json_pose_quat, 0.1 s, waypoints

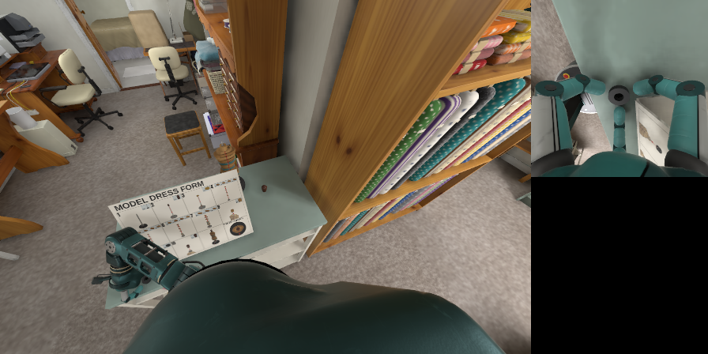R 377 333 779, 0 0 -100, 75 -66 0, 44, tips 0 -31 136, 26 15 136, -26 15 136. Base. Head -24 52. Camera 98 -30 1543, 56 -25 -79, -41 -91 0
{"arm": {"position": [0.377, 0.333, 0.779], "rotation": [0.000, 0.910, 0.414, -0.002], "gripper": 0.044, "thumb": [0.000, -0.031, 0.136], "index": [0.026, 0.015, 0.136], "middle": [-0.026, 0.015, 0.136]}, "base": [0.000, 0.000, 0.000], "head": [-0.421, 0.910]}

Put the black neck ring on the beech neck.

{"arm": {"position": [0.377, 0.333, 0.778], "rotation": [-0.001, 0.911, 0.413, 0.001], "gripper": 0.045, "index": [0.027, 0.015, 0.137], "middle": [-0.026, 0.016, 0.136]}, "head": [-0.418, 0.910]}
